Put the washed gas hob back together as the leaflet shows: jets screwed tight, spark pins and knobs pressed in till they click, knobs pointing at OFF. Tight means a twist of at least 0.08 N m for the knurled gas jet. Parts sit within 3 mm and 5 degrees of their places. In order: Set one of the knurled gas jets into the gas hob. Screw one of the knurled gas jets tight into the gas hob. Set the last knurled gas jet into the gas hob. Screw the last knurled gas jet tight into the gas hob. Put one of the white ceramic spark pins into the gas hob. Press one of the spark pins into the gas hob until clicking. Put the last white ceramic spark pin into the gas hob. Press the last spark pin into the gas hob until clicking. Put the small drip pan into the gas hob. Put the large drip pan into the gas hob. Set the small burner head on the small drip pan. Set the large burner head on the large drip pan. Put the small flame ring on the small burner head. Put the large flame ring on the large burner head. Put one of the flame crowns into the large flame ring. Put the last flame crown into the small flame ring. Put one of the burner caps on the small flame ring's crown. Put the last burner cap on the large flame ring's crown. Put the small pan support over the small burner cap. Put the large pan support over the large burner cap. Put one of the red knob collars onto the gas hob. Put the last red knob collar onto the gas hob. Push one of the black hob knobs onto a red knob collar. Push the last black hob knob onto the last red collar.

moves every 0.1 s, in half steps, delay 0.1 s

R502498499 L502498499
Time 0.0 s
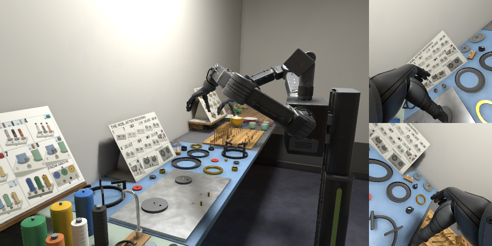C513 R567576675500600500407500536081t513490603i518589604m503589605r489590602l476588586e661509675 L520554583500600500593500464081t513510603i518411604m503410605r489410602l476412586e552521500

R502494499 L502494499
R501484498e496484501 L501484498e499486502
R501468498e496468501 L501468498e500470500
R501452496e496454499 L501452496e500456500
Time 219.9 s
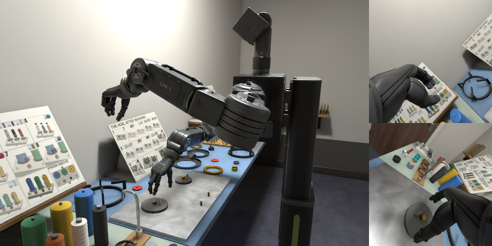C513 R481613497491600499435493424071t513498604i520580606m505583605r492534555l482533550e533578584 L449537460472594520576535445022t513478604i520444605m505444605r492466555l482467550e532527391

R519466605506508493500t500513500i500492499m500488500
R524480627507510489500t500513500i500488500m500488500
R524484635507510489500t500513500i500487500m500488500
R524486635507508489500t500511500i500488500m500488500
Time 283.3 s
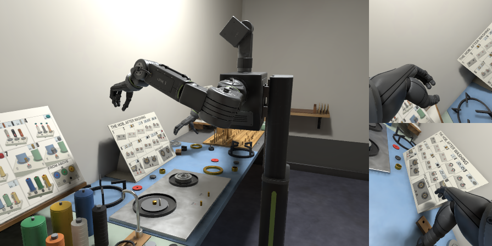C513 R505602649497600500404497474081t513472593i518607593m503607594r489607590l475603573e591531686 L443537505472594520576535445022t513478604i520444605m505444605r492466555l482467550e526527437

hold
R497500526500516500500
R492500554500532500500
R488500574500544500500
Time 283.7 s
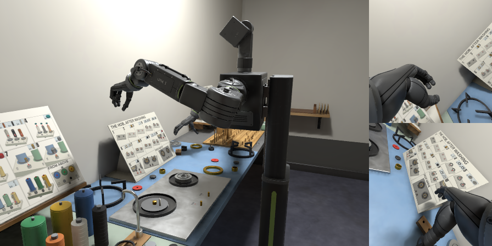C513 R505602650497600500403498476081t513472593i518607593m503607594r489607590l475603573e591531686 L443537505472594520576535445022t513478604i520444605m505444605r492466555l482467550e526527437

R487500577500546500500
R484502574500548500500e495494503
R483502572502548501500
R479502569502546501500
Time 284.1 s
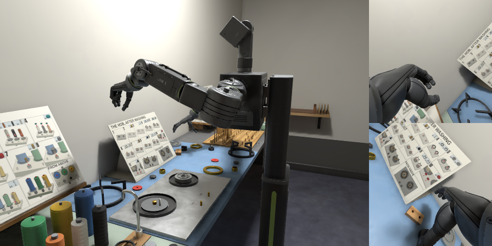C513 R502603665498600500400498507081t513472593i518607593m503607594r489607590l475603573e591530686 L443537505472594520576535445022t513478604i520444605m505444605r492466555l482467550e526527437

R478504567502546501500
R476504564499546502500
R474506564499548502500
R475506562502548501500
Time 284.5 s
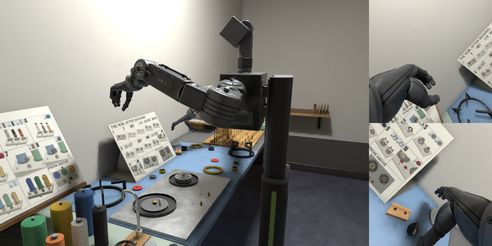C513 R498604677498600500406498535081t513472593i518607593m503607594r490607590l475603573e587531686 L443537505472594520576535445022t513478604i520444605m505444605r492466555l482467550e526527436

R474506559502546501500
R474506559502546501500
R472506559502546501500
R472506559502546501500e445498497
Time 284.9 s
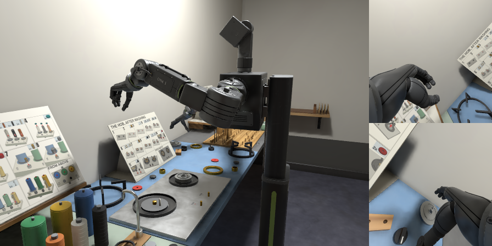C513 R493605688498600501420498560081t513472593i518607593m503607594r490607590l475603573e580532686 L443537505472594520576535445022t513478604i520444605m505444605r492466555l482467550e526527437

R472506557502546501500e445500496
R475506553502548501500e448500494
R479508546500548500500
R483510539500548500500
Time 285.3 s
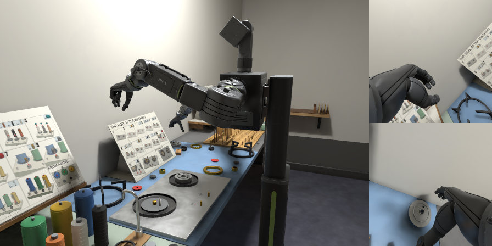C513 R488607698498600502441498581081t513472593i518607593m503607594r490607590l475603573e570532685 L443537505472594520576535445022t513478604i520444605m505444605r492466555l482467550e526528436

R484516535502544501500
R480540542502536501500
R476568550502524501500
R481582540500514500500
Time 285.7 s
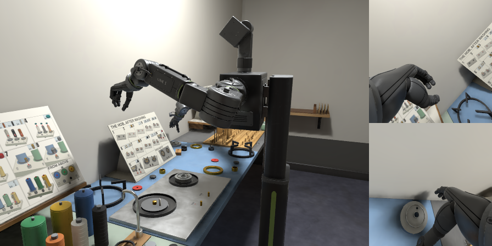C513 R484611705499600502463498593081t513472593i518607593m503607594r490607590l475603573e561536683 L443537505472594520576535445022t513478604i520444605m505444605r492466555l482467550e526528436

R490576522
R498550506
hold
hold
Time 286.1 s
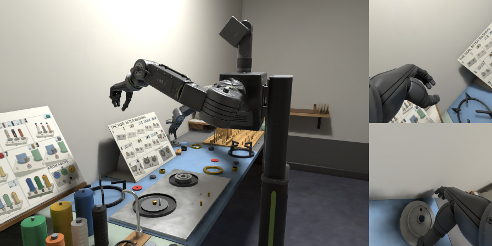C513 R482623710499600501468498595081t513472593i518607593m503607594r490607590l475603573e556541681 L443537505472594520576535445022t513478604i520444605m505444605r492466555l482467550e527528436

hold
hold
hold
hold
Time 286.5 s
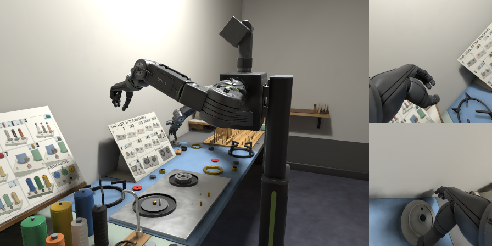C513 R482624709499600502467498594081t513472593i518607593m503607594r490607590l475603573e556542680 L443537505472594520576535445022t513478604i520444605m505444605r492466555l482467550e526528436

hold
R502498501
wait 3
R502520501e485508494
R502540501502498501500e480516488
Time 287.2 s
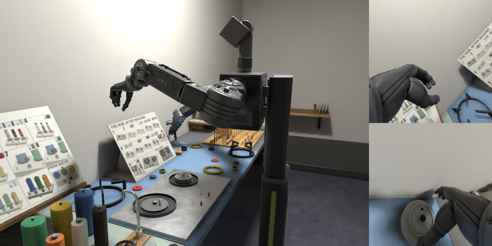C513 R482624710499600502467498594081t513472593i518607593m503607594r490607590l475603573e555542680 L443537505472594520576535445022t513478604i520444605m505444605r492466555l482467550e526528436

R500552500
R502548501
R502536501
R502524501
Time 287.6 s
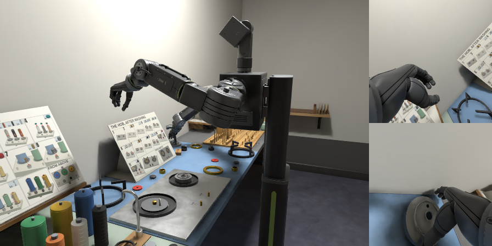C513 R482633710499600503466497594081t513472593i518607593m503607594r490607590l475603573e552546678 L443537505472594520576535445022t513478604i520444605m505444605r492466555l482467550e527527436

R501512498
hold
hold
hold
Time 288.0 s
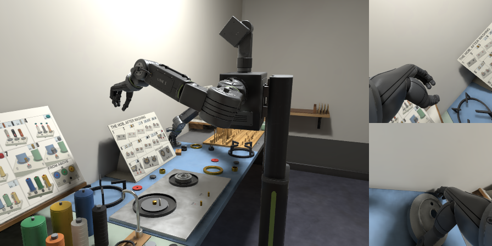C513 R482635710499600503466497594081t513472593i518607593m503607594r490607590l475603573e551547677 L443537505472594520576535445022t513478604i520444605m505444605r492466555l482467550e527527436

Rt500505503i500494504m500496504r500496504l501495505
hold
Ri500494504m500496504r500495504
Ri500496503m500494503r500494504l501496503
Rt500502501i500496503m500494504r500494504l500496504
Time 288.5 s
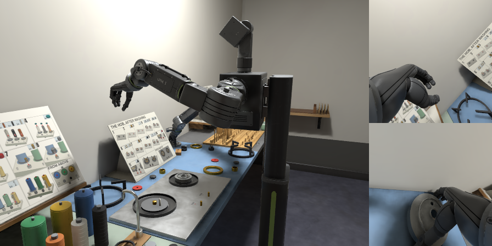C513 R482635710499600503466497594081t513476595i518601597m503603597r490603594l476598578e551547677 L443537505472594520576535445022t513478604i520444605m505444605r492466555l482467550e527527436

Rt500502502i500496503m500494504r500495503l500496504
Rt500503502i500495503m500496503r500495503l500495504
Rt500504502i500495503m500495503r500495503
Rt500505502i500494503m500494503r500495503l500494504
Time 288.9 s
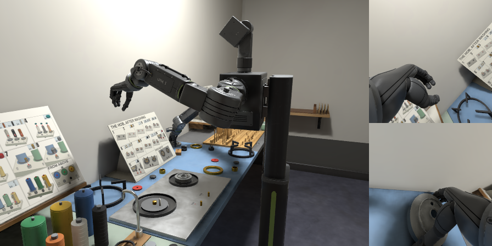C513 R482635710499600503466497594081t513479598i518596600m503596602r490596599l476592583e551547677 L443537505472594520576535445022t513478604i520444605m505444605r492466555l482467550e527527436

Rt500500501i500499500m500494503r500495503
Rt500501501i500497501m500498500r500495502
Rt500505502i500495502m500497500
Rt500511504i500493503m500496500r500498500
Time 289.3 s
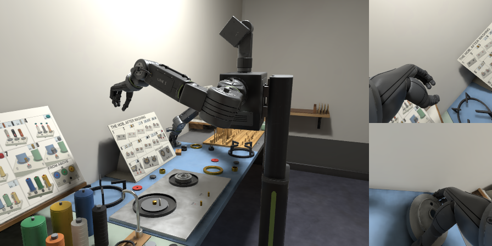C513 R482635710499600503466497594081t513481599i518594601m503595603r490591602l476587586e551547677 L443537505472594520576535445022t513478604i520444605m505444605r492466555l482467550e527527436

Rt499511504
Ri499492503m500495501
Rt499508503
Rt499508502r500498501
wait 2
R502492501
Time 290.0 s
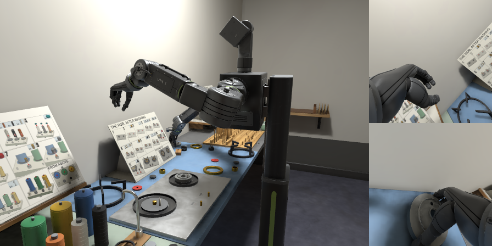C513 R482635710499600503466497594081t513484600i517595601m503595603r489593601l476587586e551547677 L443537505472594520576535445022t513478604i520444605m505444605r492466555l482467550e526527436

R502478501t499506502r501496501
R502450499
R503426495
R508420486500492500500
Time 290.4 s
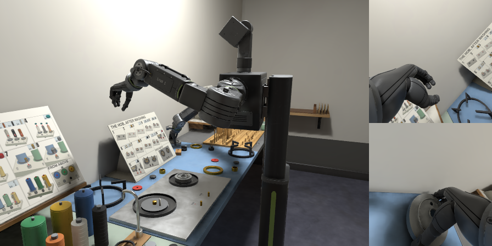C513 R482628709499600503467497594081t514483600i518595601m503595603r489592601l476587586e554543680 L443537505472594520576535445022t513478604i520444605m505444605r492466555l482467550e527527436

R515432475500484500500t497506501i500491503m501494501r501497501
R519452470500472500500e542466520
R519468468500462500500
R523478463500456500500
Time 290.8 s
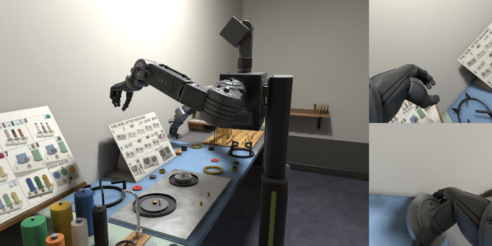C513 R484619705498600503453496588081t513483600i518594601m503595603r490592601l476587586e562537683 L443537505472594520576535445022t513478604i520444605m505444605r492466555l482467550e527527436

R524480457500454500500
R527482453498454499500
R527480453498452499500
R527482453500452500500
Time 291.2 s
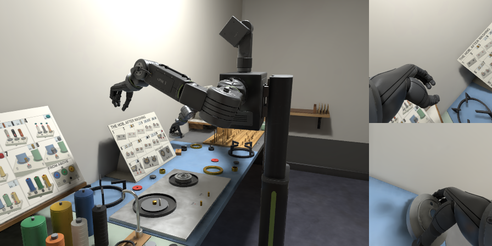C513 R489616697498600502430497572081t513483600i518594601m503595603r490592601l476587586e572535685 L443537505472594520576535445022t513478604i520444605m505444605r492466555l482467550e527527436

R527482453500454500500
R527482453500454500500
R527482453498454499500
R528484452498454499500
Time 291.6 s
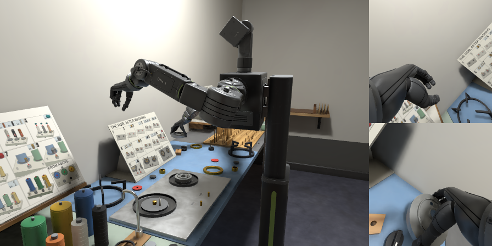C513 R493613689497600502413496549081t513483600i518594601m503595603r490592601l476587586e580533686 L443537505472594520576535445022t513478604i520444605m505444605r492466555l482467550e527527436

R528486452498454499500
R528486452500454500500
R527486453500454500500e527486501
R527488453500454500500e521488499
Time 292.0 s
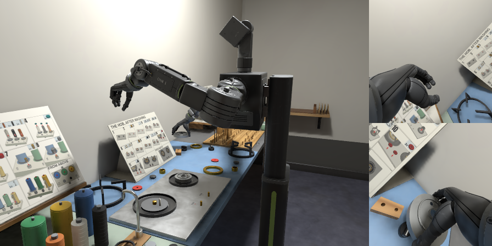C513 R498611680497600501403497523081t513483600i518594601m503595603r490592601l476587586e587531686 L443537505472594520576535445022t513478604i520444605m505444605r492466555l482467550e526527436

R525488453498454499500e523494498
R525490453498452499500
R527492453500452500500t499505501m499494501r500496501
R527492453500454500500
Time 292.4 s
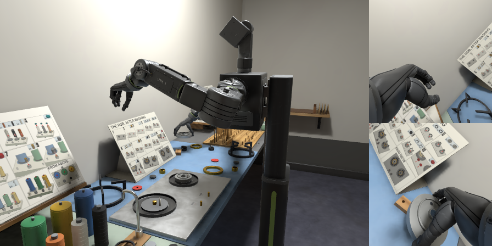C513 R502609672497600500400497494081t513483599i518594601m503595603r490592601l476587586e591530686 L443537505472594520576535445022t513478604i520444605m505444605r492466555l482467550e526528437

R527492453500454500500
R526494451498454499500
R525496453498454499500
R525496453498454499500
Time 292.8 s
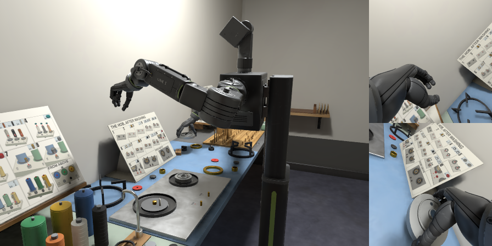C513 R506609664497600499406497466081t513483599i518594602m502594603r489591601l476587586e593530686 L443537505472594520576535445022t513478604i520444605m505444605r492466555l482467550e526528437

R527496453500454500500
R528498452500454500500
R527498453500454500500
R527498453500454500500
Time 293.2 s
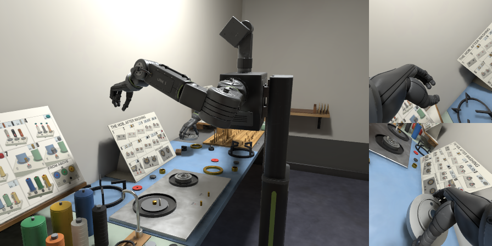C513 R510609657498600499417497444081t513483599i518594602m502594603r489591601l476587586e594530686 L443537505472594520576535445022t513478604i520444605m505444605r492466555l482467550e526528437

R527498453498454499500t497505502m501494501r501498501
R527498453498454499500
R524498457498456499500
R520508464500462500500m500495501r501496501
